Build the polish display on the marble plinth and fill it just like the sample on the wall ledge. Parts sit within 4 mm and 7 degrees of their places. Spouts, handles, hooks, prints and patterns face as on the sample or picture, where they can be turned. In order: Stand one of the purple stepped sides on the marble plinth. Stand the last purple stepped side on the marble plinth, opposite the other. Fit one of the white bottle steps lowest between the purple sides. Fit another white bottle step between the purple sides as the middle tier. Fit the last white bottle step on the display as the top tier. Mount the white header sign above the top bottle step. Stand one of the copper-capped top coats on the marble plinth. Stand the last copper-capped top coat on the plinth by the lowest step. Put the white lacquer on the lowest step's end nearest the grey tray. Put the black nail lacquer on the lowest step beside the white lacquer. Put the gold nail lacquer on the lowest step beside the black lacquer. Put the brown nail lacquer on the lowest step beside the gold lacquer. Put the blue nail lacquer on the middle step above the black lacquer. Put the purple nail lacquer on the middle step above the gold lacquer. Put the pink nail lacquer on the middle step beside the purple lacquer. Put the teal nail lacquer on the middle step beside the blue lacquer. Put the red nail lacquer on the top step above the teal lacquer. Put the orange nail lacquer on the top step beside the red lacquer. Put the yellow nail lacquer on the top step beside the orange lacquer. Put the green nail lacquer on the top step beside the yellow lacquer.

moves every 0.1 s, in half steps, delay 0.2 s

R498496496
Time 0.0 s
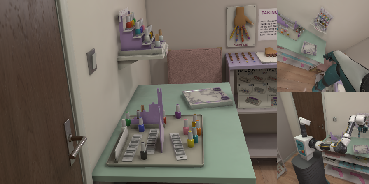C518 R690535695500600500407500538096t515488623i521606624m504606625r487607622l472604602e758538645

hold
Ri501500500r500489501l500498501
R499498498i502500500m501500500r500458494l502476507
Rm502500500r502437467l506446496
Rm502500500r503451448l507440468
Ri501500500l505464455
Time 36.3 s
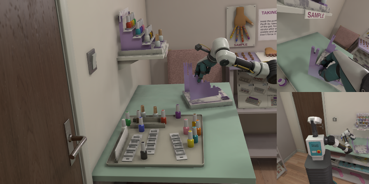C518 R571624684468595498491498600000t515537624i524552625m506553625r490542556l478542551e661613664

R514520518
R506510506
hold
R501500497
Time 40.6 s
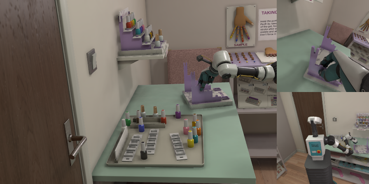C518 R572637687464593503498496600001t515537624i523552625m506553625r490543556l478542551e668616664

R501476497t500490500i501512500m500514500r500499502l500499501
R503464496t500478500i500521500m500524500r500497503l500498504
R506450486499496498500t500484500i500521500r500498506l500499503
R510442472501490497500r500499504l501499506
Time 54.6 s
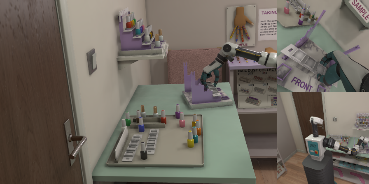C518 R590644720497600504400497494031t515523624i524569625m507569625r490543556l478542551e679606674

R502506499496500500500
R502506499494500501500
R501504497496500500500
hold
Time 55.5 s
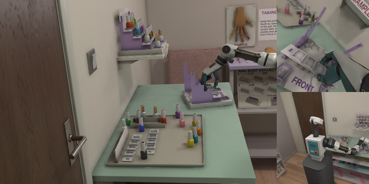C518 R590647720497600501400497494033t515522624i524570625m506569626r490543556l478542551e678606674

Rt500502500i500499500m500499500
Rt500499500i500501500m500501500
Rt500497500i500504500m500503500
Rt500495500i500506500m500507500
Rt500492500i500508500m500509500r500500503l500499504
Rt500495500r500497506l500499503
Rt500498500m500503500r500499504l501498506
Rr500498505
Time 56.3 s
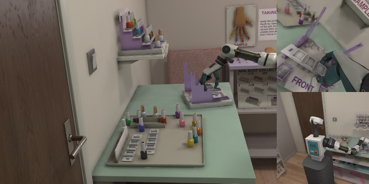C518 R590647720497600501400497494047t515515624i524577625m507578626r490543558l478541553e678606674

Rr500499505l500500503
R501492497r500499503l500500502
R502478495r500500502
R501460488
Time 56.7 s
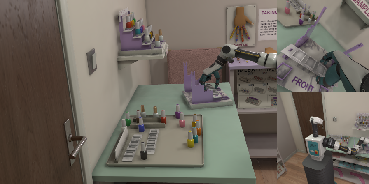C518 R590647720497600501400497494049t515514624i524579625m507579626r490540565l478540558e678606674

R498444470
R494436446
R495432421
R498434406
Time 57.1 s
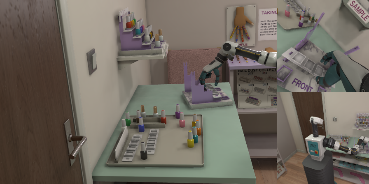C518 R590640717497600501400497494049t515515624i524579625m507579626r490540566l478539559e680606675

R501444400
R501454395
R497472395
R489486397
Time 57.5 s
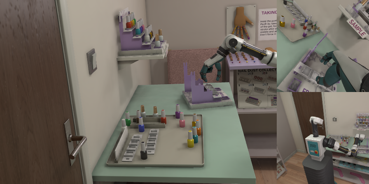C518 R589628699497600502400497494049t515515624i524579625m507579626r490540566l478539559e683611672

R475510400
R463526404
R452540417
R449546434
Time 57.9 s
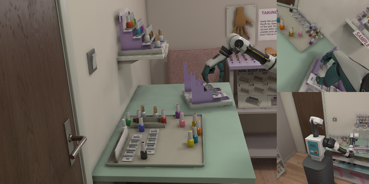C518 R586628679497600501400497494049t515515624i524579625m507579626r490540566l478539559e676620658

R456542455
R469532471
R485516488
hold
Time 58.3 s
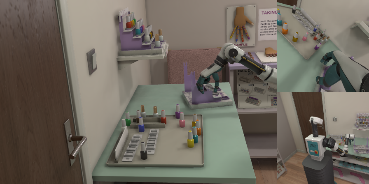C518 R577637668497600501400497494049t515515624i524579625m507579626r490540566l478539559e668624645

hold
R503496496
B503503500
B509512500
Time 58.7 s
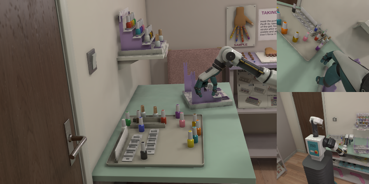C518 R576638667497600501400497494049t515515624i524579625m507579626r490540566l478539559e668624644

B519524500
B528535500
B534543500
B538548500
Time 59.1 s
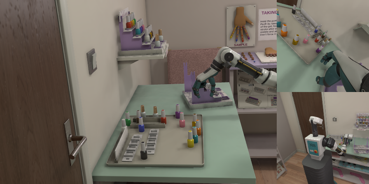C518 R569638660496600501400497494049t515515624i524579625m507579626r490540566l478539559e660624636

B539549499
B537546499
B532540500
B525532500
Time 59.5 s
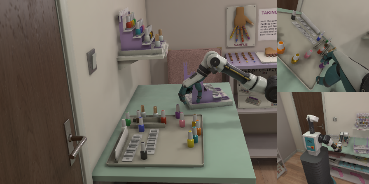C518 R548638642497600501400497494049t515515624i524579625m507579626r490540566l478539559e641624620

B517522500
B508510500
hold
hold
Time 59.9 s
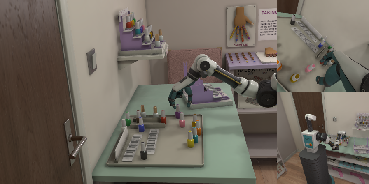C518 R539638634497600501400497494049t515515624i524579625m507579626r490540566l478539559e632624612

hold
hold
hold
hold
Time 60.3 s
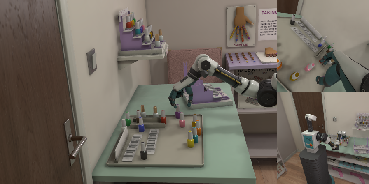C518 R540638635497600501400497494049t515515624i524579625m507579626r490540566l478539559e632624612

hold
hold
R481490485500502500500
R457484471500504500500
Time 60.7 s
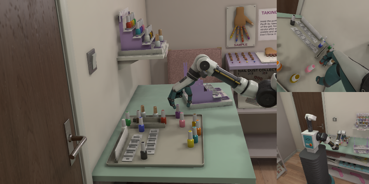C518 R539638634497600501400497494049t515515624i524579625m507579626r490540566l478539559e632624611

R429484451500508500500
R417492442499514498500
R409504435499516498500
R410514432499516498500
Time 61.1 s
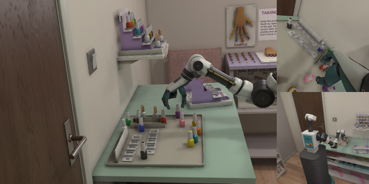C518 R528637627498600500400498500049t515515624i524579625m507579626r490540566l478539559e620619601

R417526428502514499500
R423536423500514500500
R437546423500512500500
R448548428500510500500
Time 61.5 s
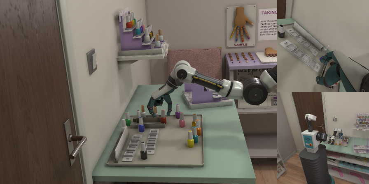C518 R511642613500600500400500510049t515515624i524579625m507579626r490540566l478539559e609611588

R466548443
R480540463
R493526483501502502500
R501512493
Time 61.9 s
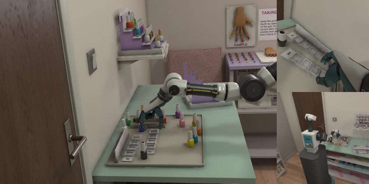C518 R503651602500600500401500514049t515515624i524579625m507579626r490540566l478539559e604605581

R502502499
R502500499500500500500
R502498499
hold
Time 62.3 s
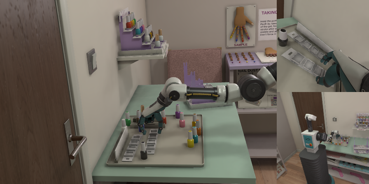C518 R502653601500600500401500515049t515515624i524579625m507579626r490540566l478539559e604605581

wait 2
R504508498
R504520500
R504528500
R504522498
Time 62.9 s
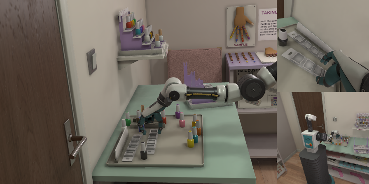C518 R502655601500600500401500514049t515515624i524579625m507579626r490540566l478539559e604605581

R503512496
hold
hold
Rt500505500i500495500m500495500
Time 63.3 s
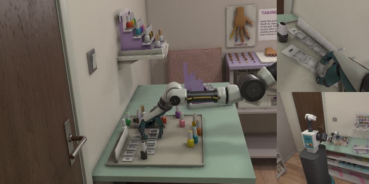C518 R503659602500600500401500515049t515515624i524579625m507579625r490540566l478539559e604605581

hold
R502496499t500505500i500495500m500495500
Rt500504500i500495500m500495500
Rt500504500i500495500m500495500
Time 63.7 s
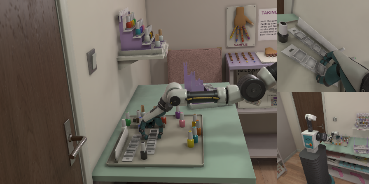C518 R503659601500600500401500514040t515519624i524574625m507574625r490540566l478539559e604605581

Rt500504500i500495500m500494500
Rt500501500i500499500m500499500
Rt500505499i499498499m500498499r500500499
Rt500508498i499498499r500500497l501500498
Rm500497499
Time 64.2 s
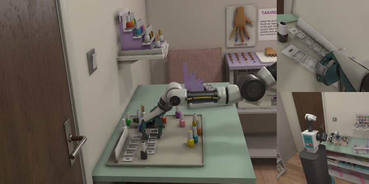C518 R503659602500600500401500514033t515521624i524570625m507570625r490540565l478539559e604605581

Rt501508499i500496500m500496499r500500497l501500497
Rr500500497
Rl500500498
Rt500508499i499495499m499495499r500501498l500501498
R504488498t500510498i499494499r500501498
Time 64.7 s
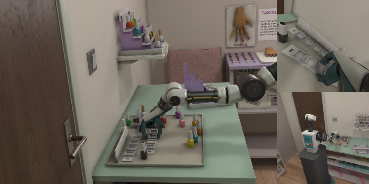C518 R503659602500600500401500514032t515522624i524570626m507569625r490540561l479539556e604605581

R504470498t501511498m500495499r500501498l500501498
R506444506
R514422518r500501498l500501498
R527410538
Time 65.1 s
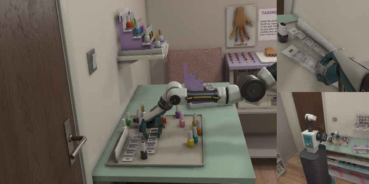C518 R503656602500600500401500514031t515523624i524569626m506569625r490541559l479541553e605606581

R541410555
R552418572r499501498l500501499
R559430582
R562436587
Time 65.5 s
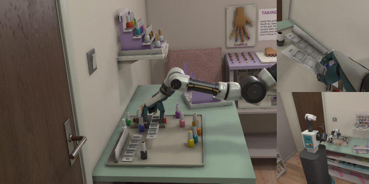C518 R508640610499600500401499515031t515523624i524569626m507569625r490542557l478541552e607609586

R564444591
R566446592
R566450592
R565448590
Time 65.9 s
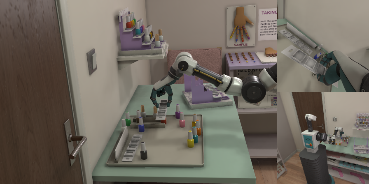C518 R520629628499600500401499514031t515523624i524569626m507569625r490542556l478542551e613612600

R561444590
R560442588
R557442583
R549448571
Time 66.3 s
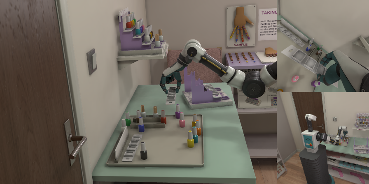C518 R532619646500600500401500514031t515523624i524569626m507569625r490542556l478542551e620610618

R538456555
R524470533
hold
R504492500
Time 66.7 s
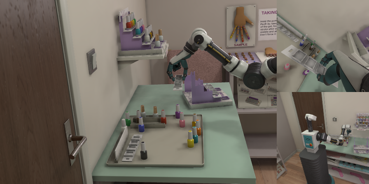C518 R541610660500600500401500514031t515523624i524569626m507569625r490542556l478542551e625606629

hold
hold
R502498499
R502508499e498508501
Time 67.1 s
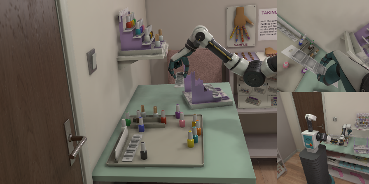C518 R542609661500600500401500514031t515523624i524569626m507569625r490542556l478542551e625605630

R502524499e497526504
R501544497501500497500e498546505
R501554497e501556506
R501552497e502556508
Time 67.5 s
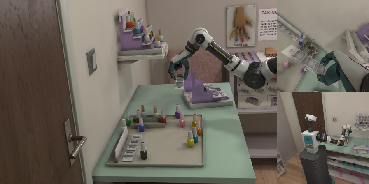C518 R542615661501600500401501515031t515523624i524569626m507569625r490542556l478542551e625610630

R501548497e505554509
R504540498e501550511
R503538496e501550511
R503534496e500548513
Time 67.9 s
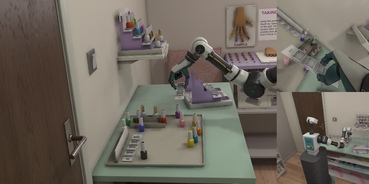C518 R542626661501600500401501514031t515523624i524569626m507569625r490542556l478542551e625621631

R501522497e496542514
R502502499499500503500
hold
hold
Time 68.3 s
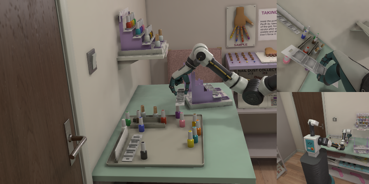C518 R542632661501600500401501514031t515523624i524569626m507569625r490542556l478542551e625630633

hold
R501500497
hold
R502482504
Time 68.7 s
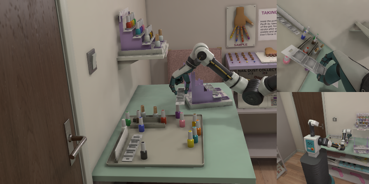C518 R542630661500600500401500514031t515523624i524569626m507569625r490542556l478542551e625629633

R504460512
R510432527503498501500
R513412538503494501500
R526406554501492502500
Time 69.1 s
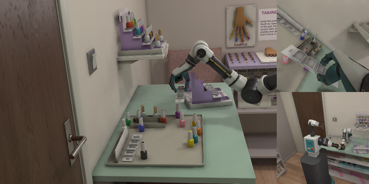C518 R542624663500600500401500514031t515523624i524569626m507569625r490542556l478542551e623625635

R537414562501492502500
R552428572501492502500
R563442577501490502500
R571458583501490502500
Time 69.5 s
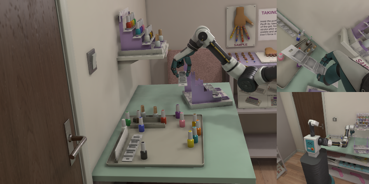C518 R549608676499600501400499509031t515523624i524569626m507569625r490542556l478542551e624613644

R576472584501490502500
R577486586501492502500
R578500588501494502500
R573518586500496500500
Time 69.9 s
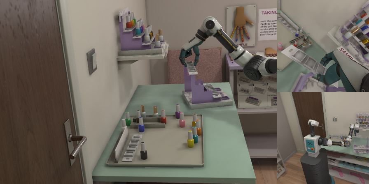C518 R563602693498600501400498502031t515523624i524569626m507569625r490542556l478542551e637603655

R568534582500496500500
R557552574500494500500
R548570565500494500500
R534586552500494500500
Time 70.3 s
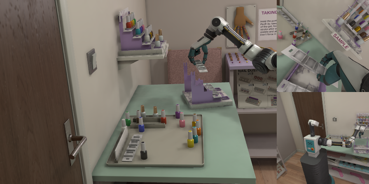C518 R576609710498600501400498499031t515523624i524569626m507569625r490542556l478542551e648599660

R525592539500494500500
R515582524
R508564511
R505540502
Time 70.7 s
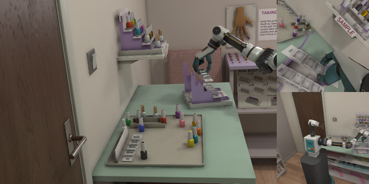C518 R581627719498600500400498495031t515523624i524569626m507569625r490542556l478542551e650601660

R505522497
R504506495
hold
R502496495
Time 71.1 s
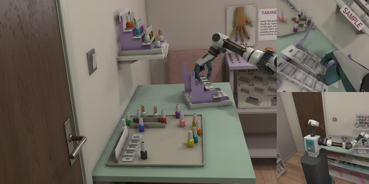C518 R581633720498600500400498495031t515523624i524569626m507569625r490542556l478542551e652602660

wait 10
R502496495
R498498492501498502500
R494500492
R494500492501498502500
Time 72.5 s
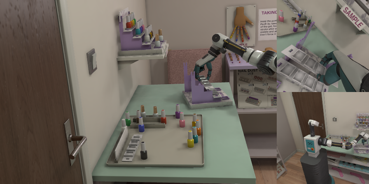C518 R581633720497600501400497494031t515523624i524569626m507569625r490542556l478542551e651603660

R497500495
R502502495t500511498i500494498m499495499r500501500
R503504496503500501500
R503504494
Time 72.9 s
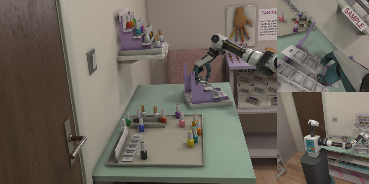C518 R579634719497600501400497493031t515522625i524569626m507569625r490543556l478542551e651603659

R504502495
hold
R502502499496500502500
R501506497494500501500
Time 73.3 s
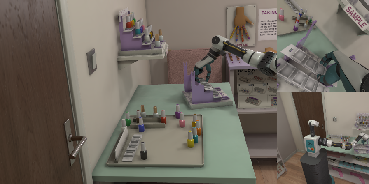C518 R579636719496600502400497493031t515522625i524569625m506569626r490543556l478542551e652604660

R503508496
R502504495497500499500
R504500495
hold
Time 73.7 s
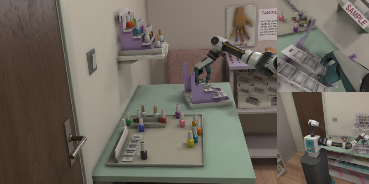C518 R579638720496600499400496493031t515522625i524569625m506569626r490543556l478542551e649604659

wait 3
Rt500507498i500496499m500497499
Rt500502500i500499500m500499500
Rt500498500i500502500m500502500
Rt500497500i500504500m500504500
Rt500494500i500507500m500508500r500499501l500500501
R502498495t500492500i500508500m500509500r500498503l501498503
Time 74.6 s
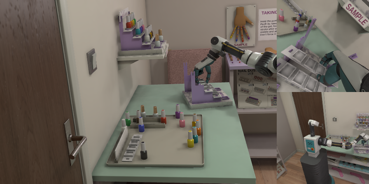C518 R579638719496600499400496493035t515521625i524570625m506570626r490543556l478542551e649604659

Rt500496500m500506500r500497504l501497505
Rr500499506l500499503
Ri499501500l500500502
Rr500500504l500500502
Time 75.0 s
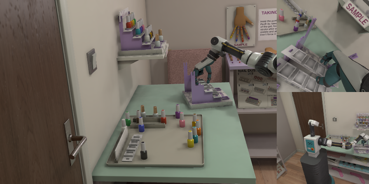C518 R579638719496600498400496493050t515514625i524579625m506579626r490540560l478540555e649604659

R502490495
R498476492r500500502l500500502
R491460487r500500502
R475442475l501500501
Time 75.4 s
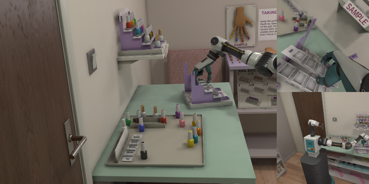C518 R579638719496600498400496493050t515514624i523579625m506579626r490540565l478540557e649604659

R461432460
R450420447l501499501
R447416442
R447416438
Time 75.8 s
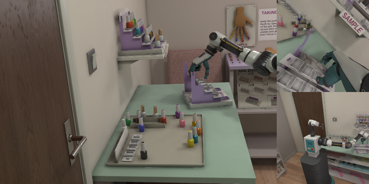C518 R573627714496600499400496493050t515514624i523579625m506579626r490540566l479540559e644602658

R447422433
R447430426
R446440420
R445458421
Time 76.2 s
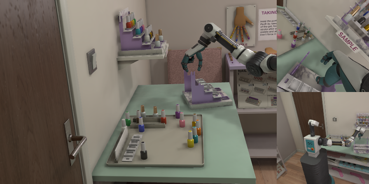C518 R562612702496600499400496493050t515514624i523579625m506579626r490540566l479539559e633601654

R446480422
R446504427
R448528428
R454554434
